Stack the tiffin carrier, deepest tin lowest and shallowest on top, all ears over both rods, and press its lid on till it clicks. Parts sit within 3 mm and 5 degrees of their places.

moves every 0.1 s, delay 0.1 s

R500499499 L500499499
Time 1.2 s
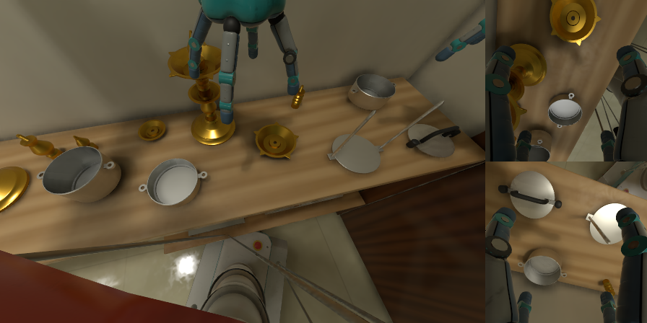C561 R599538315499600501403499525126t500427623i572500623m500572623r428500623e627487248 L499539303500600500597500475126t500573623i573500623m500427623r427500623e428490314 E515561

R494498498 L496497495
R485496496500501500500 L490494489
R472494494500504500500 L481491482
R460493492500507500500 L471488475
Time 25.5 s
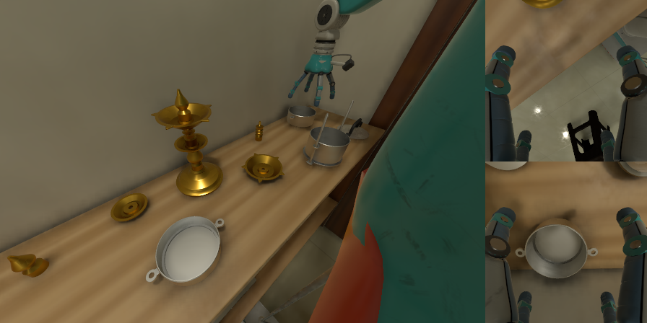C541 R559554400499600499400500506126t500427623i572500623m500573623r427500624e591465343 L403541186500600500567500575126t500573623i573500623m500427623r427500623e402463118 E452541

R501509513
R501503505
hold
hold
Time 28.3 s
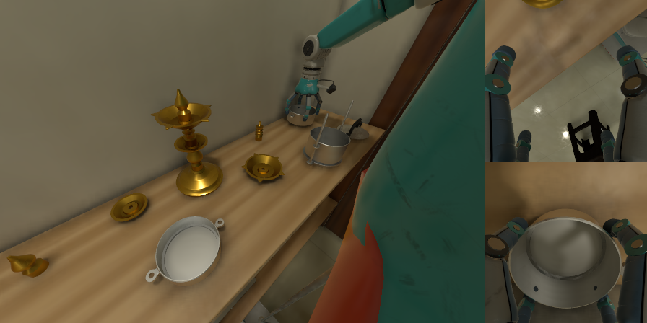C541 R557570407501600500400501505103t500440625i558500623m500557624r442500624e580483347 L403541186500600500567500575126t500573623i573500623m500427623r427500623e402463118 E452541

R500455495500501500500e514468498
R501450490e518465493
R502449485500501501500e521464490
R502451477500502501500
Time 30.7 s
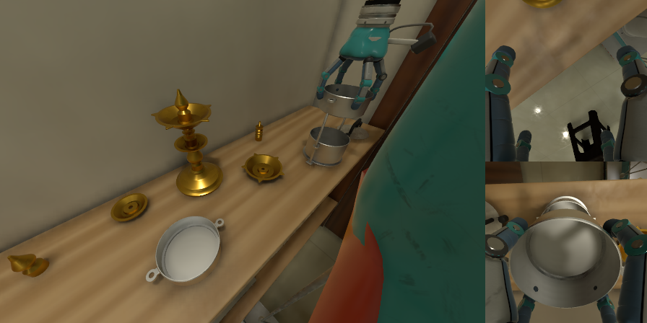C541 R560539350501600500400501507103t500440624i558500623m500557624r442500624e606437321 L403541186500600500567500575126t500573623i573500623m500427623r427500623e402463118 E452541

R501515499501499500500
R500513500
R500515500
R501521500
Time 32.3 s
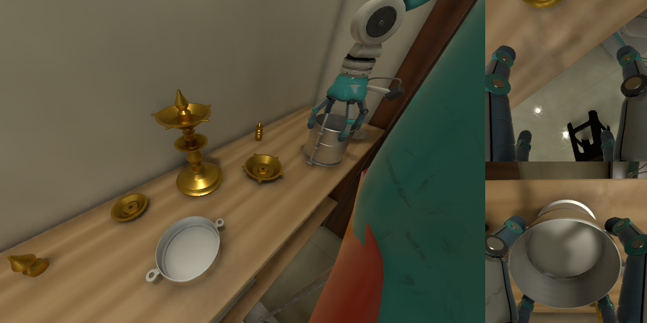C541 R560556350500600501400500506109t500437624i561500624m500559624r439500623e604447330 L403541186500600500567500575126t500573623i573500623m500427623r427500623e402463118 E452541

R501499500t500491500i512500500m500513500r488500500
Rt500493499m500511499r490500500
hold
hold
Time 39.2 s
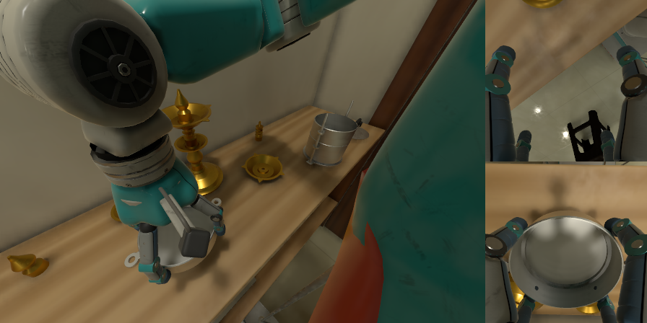C541 R476557278500600500400500504103t500440624i559500623m500556624r443500624e516498337 L403541186500600500567500575126t500573623i573500623m500427623r427500623e402463118 E452541

R501444501e493467507
R504446506500501500500e499465509
R508450514
R514459526499501500500
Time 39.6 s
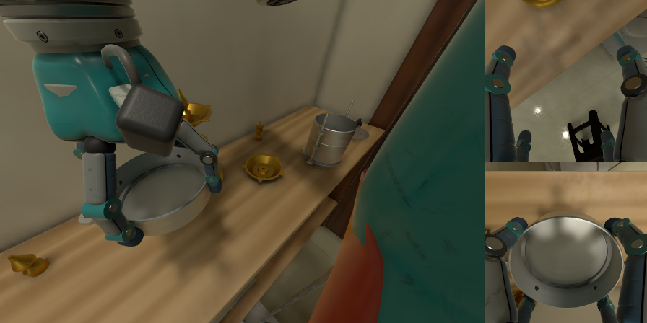C541 R477533281500600501400500505103t500440624i559500623m500556624r443500624e515484341 L403541186500600500567500575126t500573623i573500623m500427623r427500623e402463118 E452541

R520471537
R525482543500501499500
R528491545
R530496545500501500500
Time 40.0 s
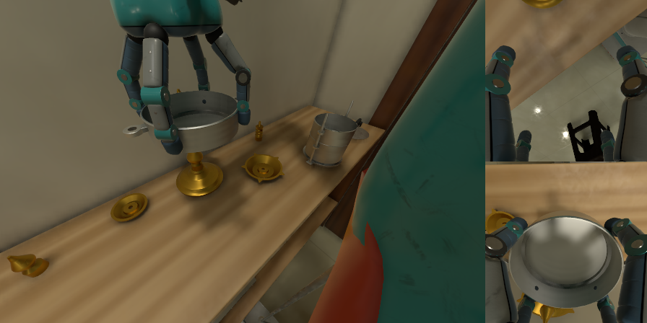C541 R487522300500600500400500507103t500440624i559500623m500556624r444500624e538473351 L403541186500600500567500575126t500573623i573500623m500427623r427500623e402463118 E452541

R532498544
R535499542500501500500
R537500539
R540501536
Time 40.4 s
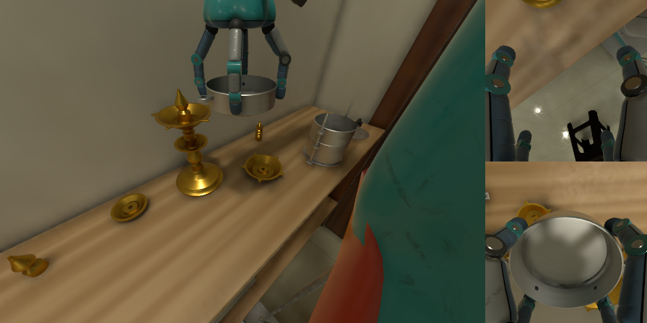C541 R500522317500600500400500508103t500440624i559500623m500556624r444500624e560468352 L403541186500600500567500575126t500573623i573500623m500427623r427500623e402463118 E452541

R543502533500501500500
R545502531
R547503528500501500500
R549504525
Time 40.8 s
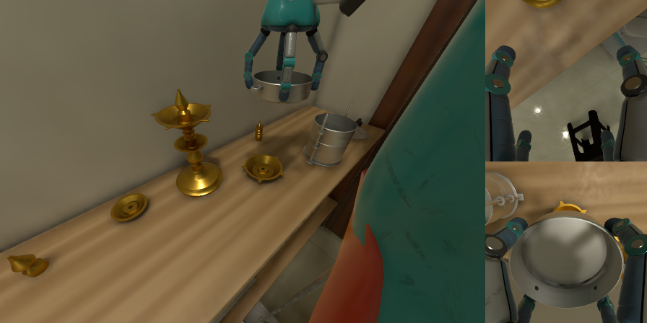C541 R519523332500600500400500509103t500440624i559500623m500556624r444500624e587458344 L403541186500600500567500575126t500573623i573500623m500427623r427500623e402463118 E452541

R550504522501501499500
R550505520
R551505520500501500500
R550505520
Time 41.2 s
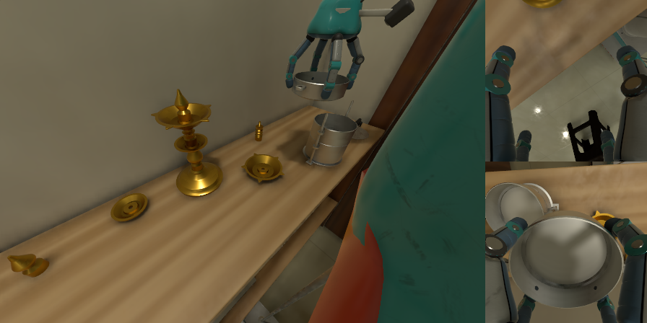C541 R541526342500600500400500510103t500440624i559500623m500556624r444500624e603442328 L403541186500600500567500575126t500573623i573500623m500427623r427500623e402463118 E452541

R547505519e510482475
R538508514
R523512508
R511511504
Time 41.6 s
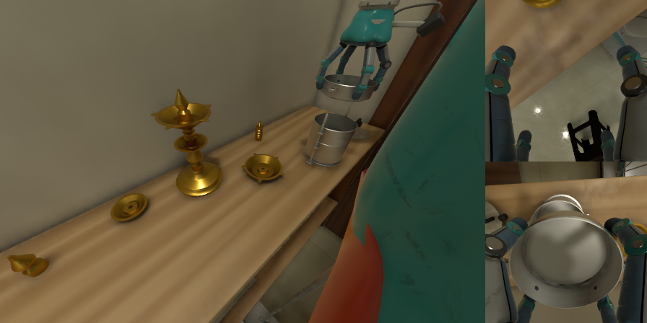C541 R559530349500600500401500510103t500440624i559500623m500556624r444500624e607433317 L403540186500600500567500575126t500573623i573500623m500427623r427500623e402463118 E452541

Ri480499501m501483500r518499500
Ri480499501m501483500r518499500
R500499499i480499501m501483500r518499500
Ri480499501m501483500r518499500
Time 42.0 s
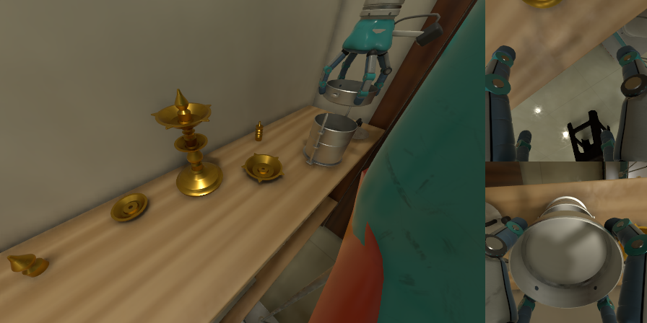C541 R561533350500600500401500510103t500440624i559500623m500556624r444500624e607434317 L403540186500600500567500575126t500573623i573500623m500427623r427500623e402463118 E452541

R499503500i480499501m501483500r518499500
R498509500501500500500i480499501m501483500r518499500
R498514500i480498501m501483500r518498500
R499515500i480498501m501483500r518498500
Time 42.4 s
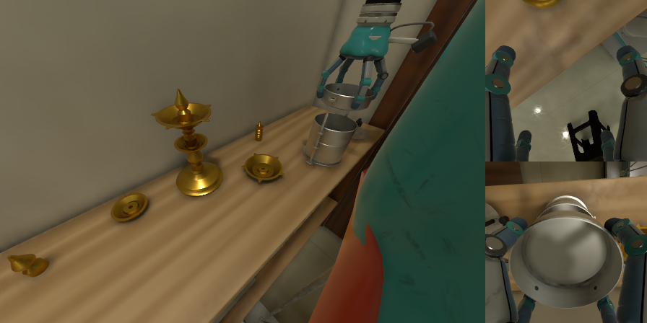C541 R560537350500600501401500510103t500440624i559500623m500556624r444500624e607436320 L403541186500600500567500575126t500573623i573500623m500427623r427500623e402463118 E452541

R500511500i480498501m501483500r518498500
Ri480498501m501483500r518498500
R501500499i480498501m501483500r518498500
Ri480498501m501483500r518498500
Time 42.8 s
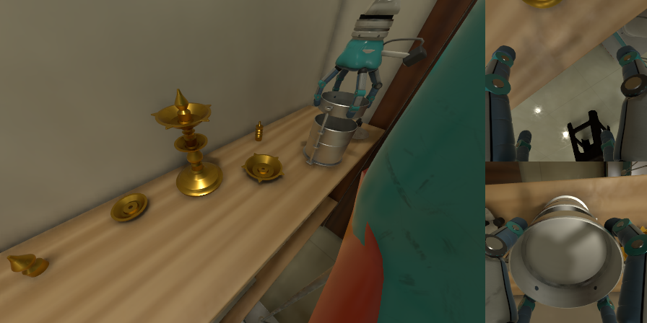C541 R560540350500600501401500510103t500440624i559500623m500556624r444500624e606437322 L403540186500600500567500575126t500573623i573500623m500427623r427500623e402463118 E452541

Ri480498501m501483500r518498500
R500501500500499500500i480498501m501483500r518498500
R501506500i480498501m502483500r518498500
R501510500500499499500i480498501m502483500r518498500
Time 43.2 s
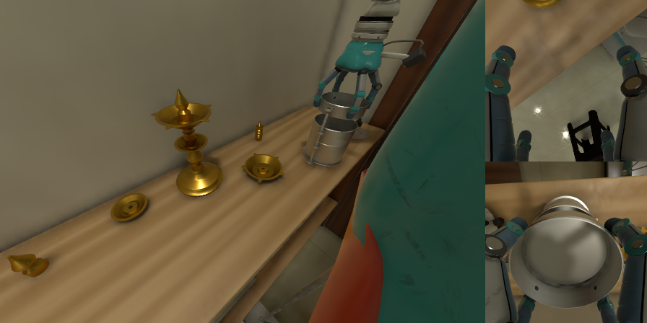C541 R560542350500600501400500509103t500440624i559500623m500556624r444500624e606438323 L403541186500600500567500575126t500573623i573500623m500427623r427500623e402463118 E452541

R501512500i480498501m502483500r518498500
R500513500i480498501m502483500r518498500
R501513500i480498501m502483500r518498500
R501509499i480498501m502483500r518498500
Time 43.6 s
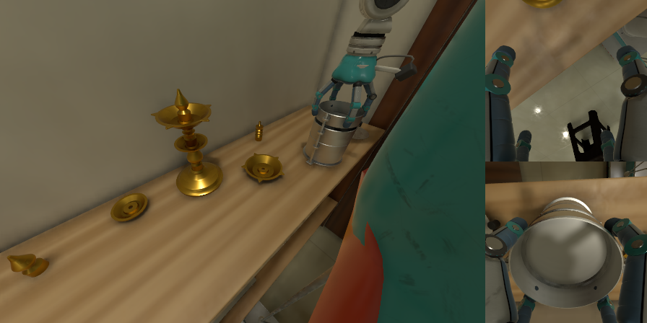C541 R560548350501600501400501509103t500440624i559500623m500556624r444500624e605442326 L403541186500600500567500575126t500573623i573500623m500427623r427500623e402463118 E452541

Ri480498501m502483500r518498500
Ri480498501m502483500r518498500
Ri480498501m502483500r518498500
Ri480498501m502483500r518498500
Rt500505501i490499501m501491501r509499501
Rt500501500i500500501m500500501r501500500
Rt500498500i502500500m500501500r499500500
Rt500497500i503500500m500502500r498500500
Rt500496500i503500500m500503500r497500500
R500499500t500494500i506500500m500508500r492500500
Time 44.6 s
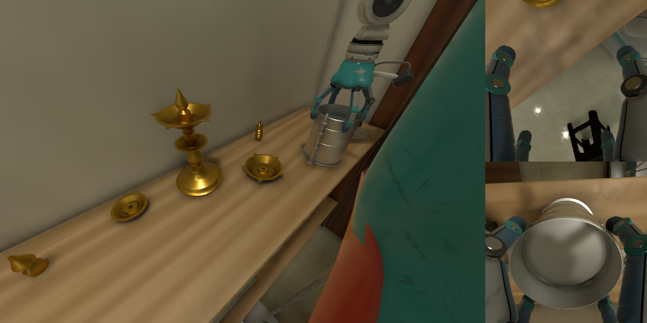C541 R560549350501600501400501509108t500437624i562500624m500559624r441500623e605442327 L403541186500600500567500575126t500573623i573500623m500427623r427500623e402463118 E452541

Rt500496500i504500500
hold
hold
R500499500
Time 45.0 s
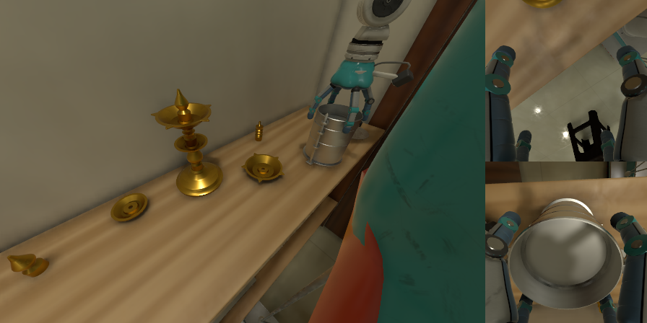C541 R560549350501600501400501509121t500432624i566500624m500567624r433500623e605443327 L403541186500600500567500575126t500573623i573500623m500427623r427500623e402463118 E452541

R500495500
R500488500
R500482500
R500480500
R500485500
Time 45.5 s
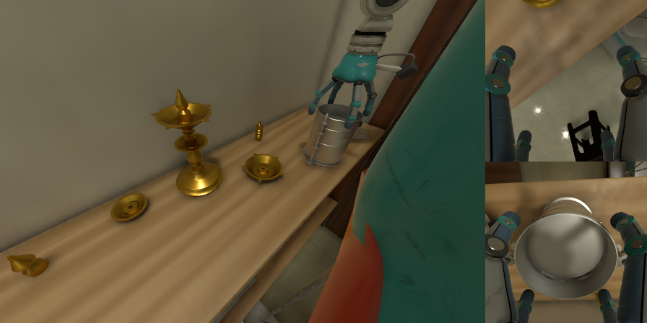C541 R560545350501600501400501509121t500432624i566500624m500567624r433500623e605440324 L403541186500600500567500575126t500573623i573500623m500427623r427500623e402463118 E452541

hold
R500498500
hold
hold
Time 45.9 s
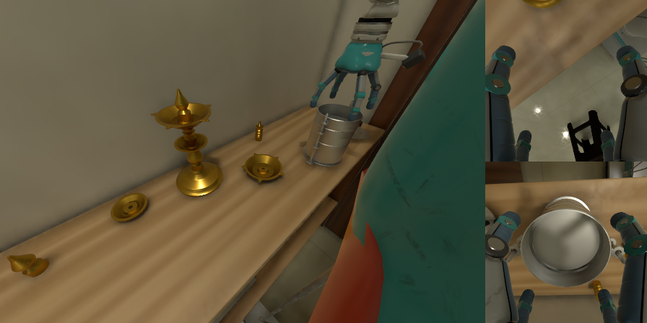C541 R560541350501600501400501509121t500432624i566500624m500567624r433500623e606438323 L403541186500600500567500575126t500573623i573500623m500427623r427500623e402463118 E452541

R501491500t500508500i493500500m500493500r508500500
R502482501t500512500i489500500m500489500r512500500
R509475506t500511499i489500499m500489499
R517475513500499500500t500507499i490500499m500490499r511500499
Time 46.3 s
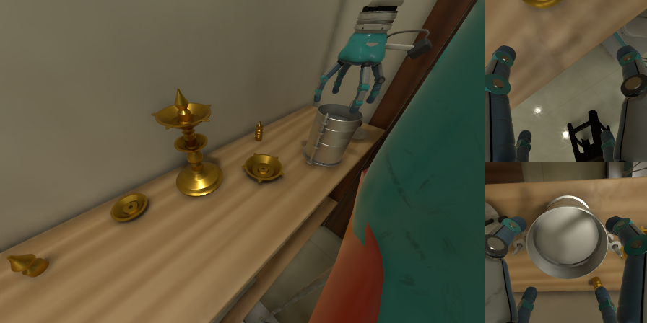C541 R562534351501600501400501509101t500443624i557500623m500558624r443500623e607434319 L403541186500600500567500575126t500573623i573500623m500427623r427500623e402463118 E452541

R527488521t500504500i489500500m500489500r511500500
R534504526500498501500t500504500i488500500m500488500r512500500
R536514529t500505500i487500500m500488500r513500500
R536518528500498500500t500507500i488500500m500488500r512500500
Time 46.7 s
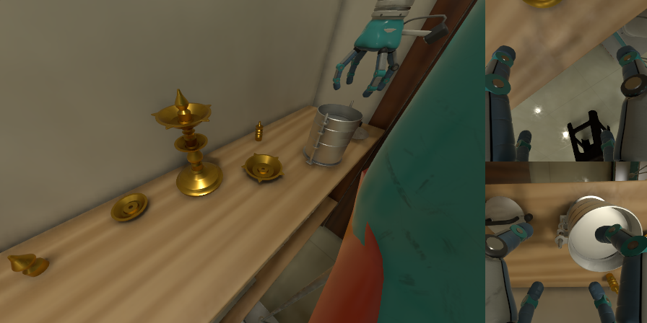C541 R575535362500600501400500507083t500448623i544500623m500545623r456500623e608434317 L403541186500600500567500575126t500573623i573500623m500427623r427500623e402463118 E452541

R535520527500498500500t500509500i488500500m500488500r512500500
R534521526500498500500t500509500i488500500m500488500r512500500
R533523526500498500500t500509500i490500500m500489500r507500500
R532524525500498499500t500512500i495500500m500495500r505500500
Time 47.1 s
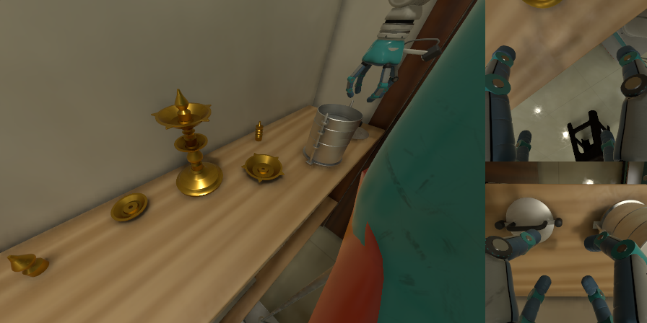C541 R588543373499600500400499504062t500457623i533500623m500533623r467500623e607439322 L403540186500600500567500575126t500573623i573500623m500427623r427500623e402463118 E452541

R529524523501498499500t500512500i496500500m500496500r504500500
R525522519t500502499i496500499m500496499r504500499
R519516514500499500500t500504498i490500497m500490497r510500497
R512510509t500502500i498500500m500498500r502500500
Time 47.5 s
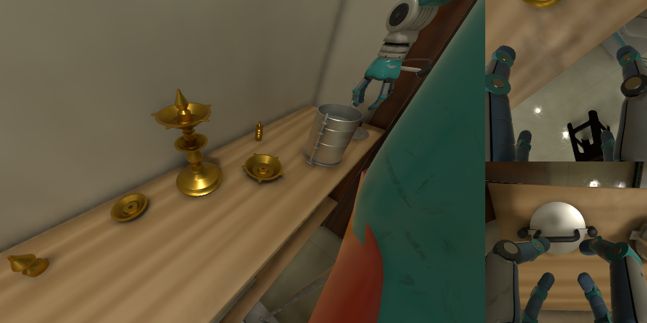C541 R601554383499600500400499502046t500467623i526500622m500526622r473500622e604450331 L403540186500600500567500575126t500573623i573500623m500427623r427500623e402463118 E452541

R506505504t500508498i494500498m500494498r506500498
Rt500511498i491500497m500491497r509500497
Rt500499501i503500501m500502501r498500501
Rt500498502i507500502m500506502r494500502
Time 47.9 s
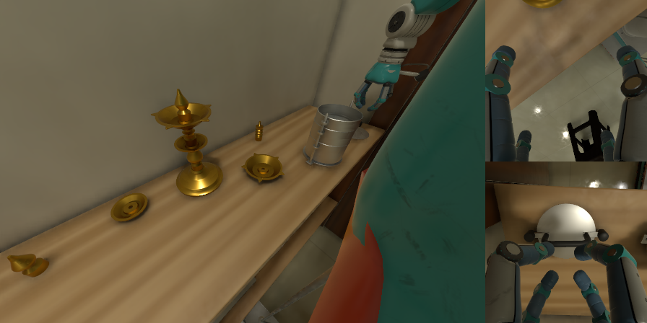C541 R602556384499600500400499501030t500476621i519500620m500519620r481500620e603452332 L403541186500600500567500575126t500573623i573500623m500427623r427500623e402463118 E452541

R500500500
R499508501m500505501
R498517502500499499500
R498527503
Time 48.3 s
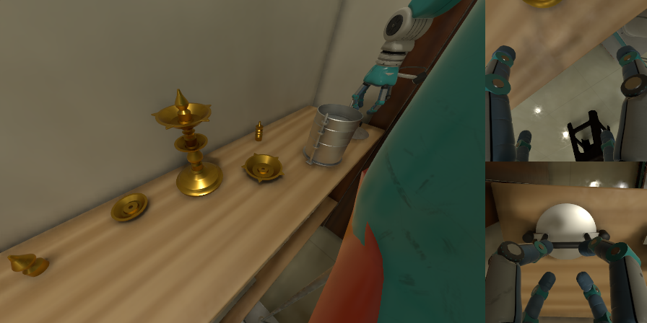C541 R602559385500600500400500501041t500472623i527500623m500527623r473500623e603453333 L403541186500600500567500575126t500573623i573500623m500427623r427500623e402463118 E452541

R498532502501499500500
R499528501
R500519500
R501509500
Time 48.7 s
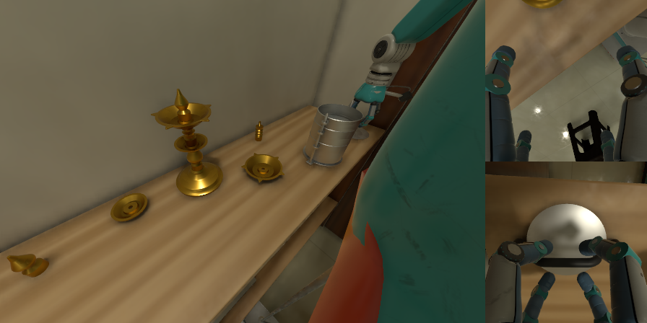C541 R601572385500600501400500500042t500472623i528500623m500527623r473500623e600464337 L403540186500600500567500575126t500573623i573500623m500427623r427500623e402463118 E452541

R500502500
hold
hold
Rt500505499i496500500m500496500r503500500
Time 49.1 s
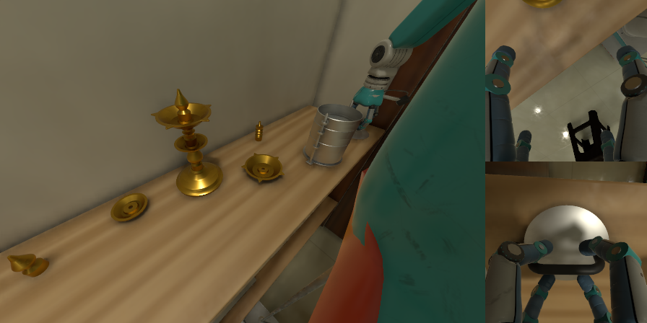C541 R601573385500600501400500500042t500472623i528500623m500527623r473500623e600464337 L403541186500600500567500575126t500573623i573500623m500427623r427500623e402463118 E452541

Rt500513499i489500500m500489500r511500500
Rt500512500i489500500m500488500
Rt500511500i488500500m500488500r512500500
Rt500504500i495500500m500495500r505500500
R501499500t500505498i492500497m500493497r507500497
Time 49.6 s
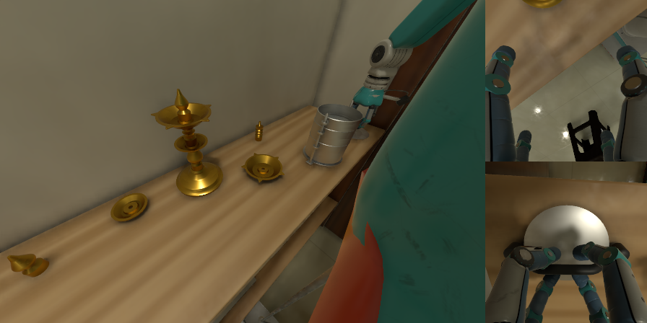C541 R601573385500600501400500500017t500485623i516500623m500516623r484500623e600464337 L403541186500600500567500575126t500573623i573500623m500427623r427500623e402463118 E452541

Rt500508495i487500493m500487493r512500493
Rt500512493i482500489m500482489r518500489
Ri486500492m500486492r514500492
Rt500503499i496500498m500495498r505500498
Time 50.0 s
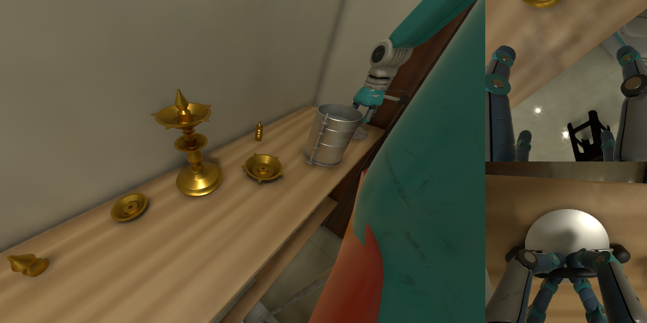C541 R601573385500600501400500500001t500492619i506500618m500506619r493500618e600465337 L403540186500600500567500575126t500573623i573500623m500427623r427500623e402463118 E452541

R500497500i496500498
R500489500t500493504i504500505m500504505r496500505
R500478500t500496502i504500503m500504502r496500503
R500465499t500503499i495500498m500495497r505500498
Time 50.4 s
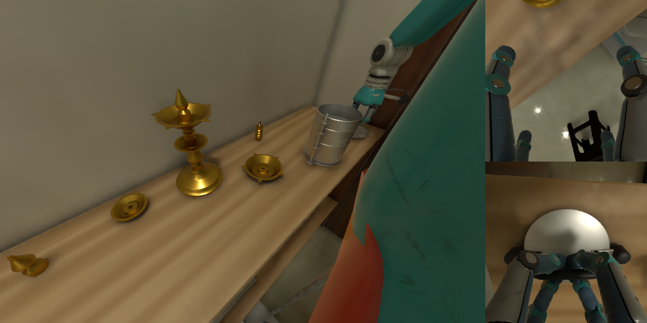C541 R601572385500600501400500500003t500491621i507500620m500507620r492500620e600463337 L403540186500600500567500575126t500573623i573500623m500427623r427500623e402463118 E452541

R499454499499501500500t500500501i501500500m500499500r499500500
R499448498499502500500t500504498i493500497m500493497r507500497
R496446496500502500500t500507496i488500493m500487493r512500493
R490448490500503500500t500510494i484500491m500484490r516500491
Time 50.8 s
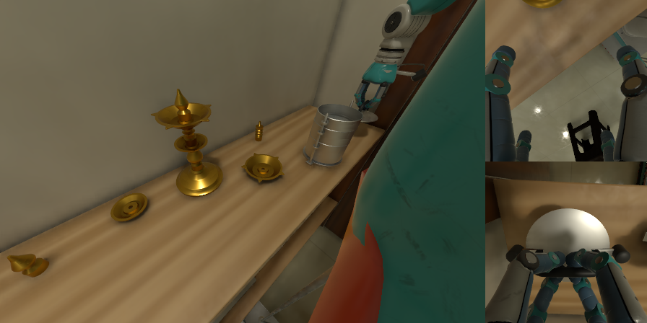C541 R601550385500600500400500502004t500490621i508500621m500507621r492500621e605447329 L403540186500600500567500575126t500573623i573500623m500427623r427500623e402463118 E452541

R483451485i487500492m500486491r514500492e511473474
R475458479499502501500t500507496m500487492r512500493
R469466473499503501500t500495503i505500503m500504503r495500503
R465474469499503500500t500499501i499500500m500498500r501500500
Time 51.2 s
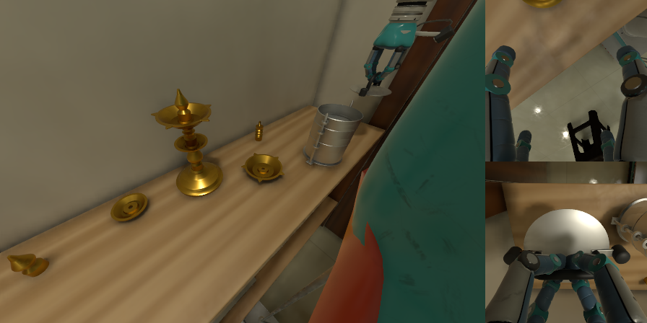C541 R592530377500600500400500505000t500492620i505500620m500506621r494500620e609435317 L403540186500600500567500575126t500573623i573500623m500427623r427500623e402463118 E452541

R462481467499502500500t500504498i493500496m500492495r508500496
R460490466500502500500t500500501i503500501m500502500r498500501
R460497466500503501500t500501500i499500500m500497499r502500499
R462504467t500503498i494500497m500492496r506500496
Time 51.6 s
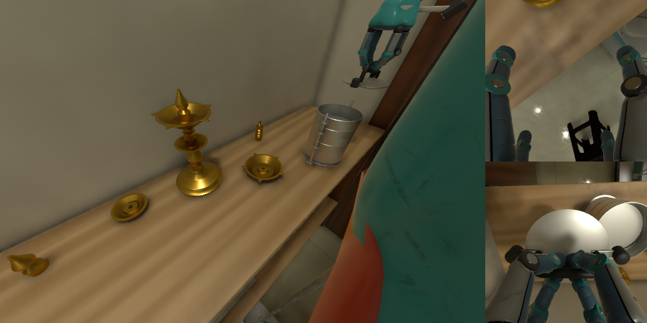C541 R575524362501600500400501509004t500490622i508500621m500508622r492500622e609430312 L403540186500600500567500575126t500573623i573500623m500427623r427500623e402463118 E452541

R466509471499501500500t500505497i492500496m500490495r508500495
R474509478499501500500t500504498i493500497m500492496r507500497
R483506485t500503499i495500498m500494497r505500498
R492502492t500502499
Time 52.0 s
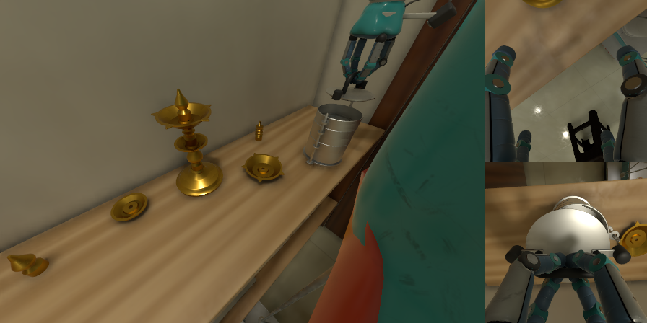C541 R562528351501600500401501511002t500492621i506500621m500507622r493500621e608431315 L403540186500600500567500575126t500573623i573500623m500427623r427500623e402463118 E452541

Ri496500498
R500499500t500501499i497500498m500495498r504500498
Rt500501500i498500499m500496499r503500499
R501500500m500497499r502500499
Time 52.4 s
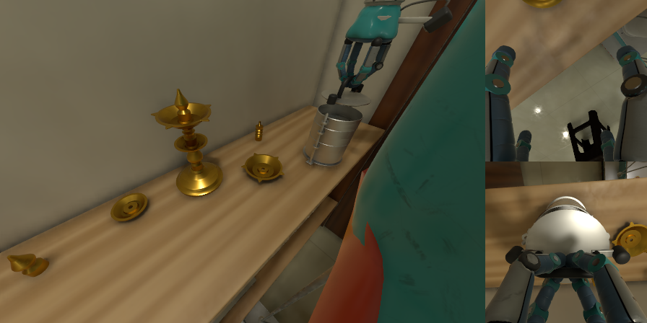C541 R561528349500600500401500511003t500491622i507500622m500507622r493500622e607431315 L403540186500600500567500575126t500573623i573500623m500427623r427500623e402463118 E452541

R501506500t500501500i498500499
R501513501500499499500
R501514501i499500500m500498499r501500500
R501512500t500499500
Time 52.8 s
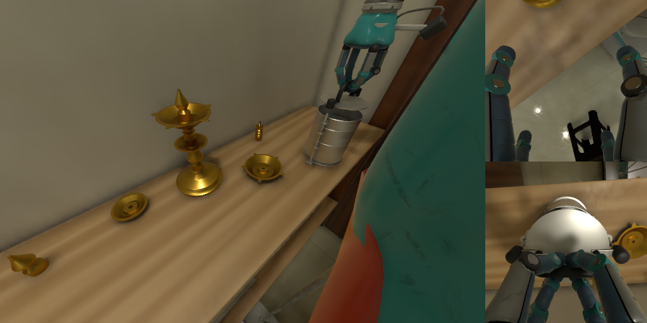C541 R561532350501600500401501510003t500491622i507500622m500507623r492500622e607433317 L403540186500600500567500575126t500573623i573500623m500427623r427500623e402463118 E452541

R501510499i499500500m500499499
R501509499i499500500r501500500
Ri500500499
R500500500i501500500m500501500r499500500
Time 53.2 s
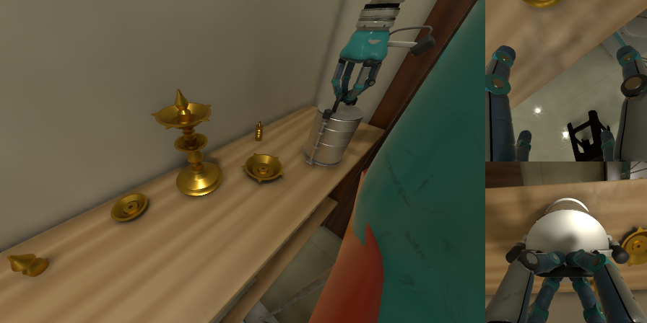C541 R561537350501600500401501510005t500490622i508500623m500508623r491500623e606435320 L403540186500600500567500575126t500573623i573500623m500427623r427500623e402463118 E452541

Rt500500501i502500500m500502500r498500500
Ri502500501
Rt500495500i506500500m500506500r494500500
Rt500487500i514500500m500514500r486500500
Rt500483500i517500500m500517500r483500500
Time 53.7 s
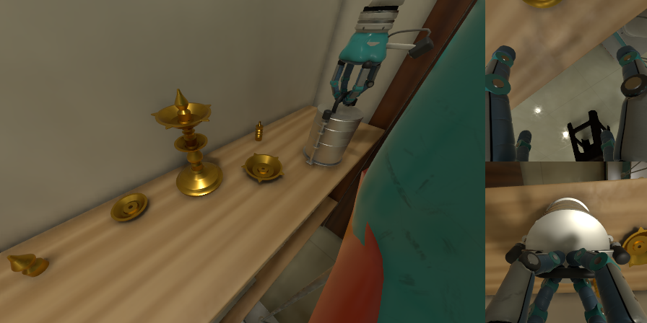C541 R561537350501600500401501510008t500489623i510500623m500511623r489500623e606435320 L403540186500600500567500575126t500573623i573500623m500427623r427500623e402463118 E452541

Rt500487500
hold
hold
R500500500
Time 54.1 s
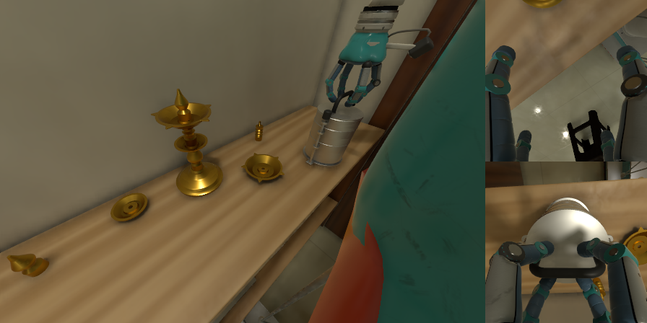C541 R561537350501600500401501510040t500473623i526500623m500526623r474500623e606435320 L403540186500600500567500575126t500573623i573500623m500427623r427500623e402463118 E452541

R500506500i501500500
R501511499500500501500
R501511500
R501508500
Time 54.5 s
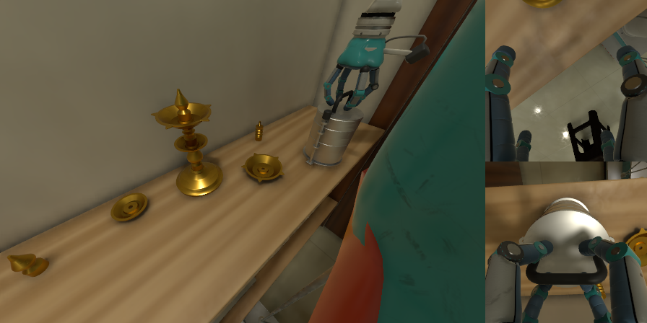C541 R561540350500600500401500510042t500472623i527500623m500527623r473500623e606437322 L403540186500600500567500575126t500573623i573500623m500427623r427500623e402463118 E452541

R500507499501500500500
R500509499r500500501
R500512500
R501513500t500504499i495500499m500495499r505500499
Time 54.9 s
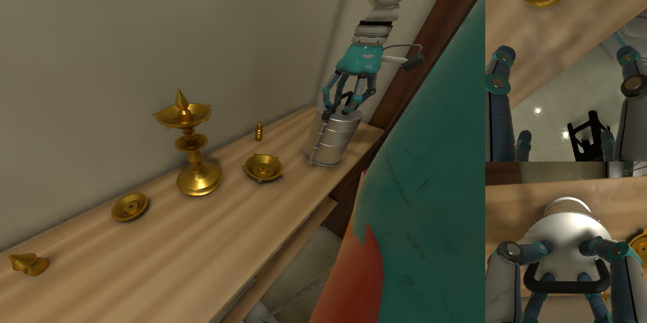C541 R561542350500600501401500510042t500472623i527500622m500527622r472500622e605438323 L403541186500600500567500575126t500573623i573500623m500427623r427500623e402463118 E452541

R501514500t500508498i490500498m500490498r511500497
R501513500t500509498i488500497m500488497r512500496
R501507500t500510497i486500496m500487496r513500495
R500501500i491500497m500490497r506500498
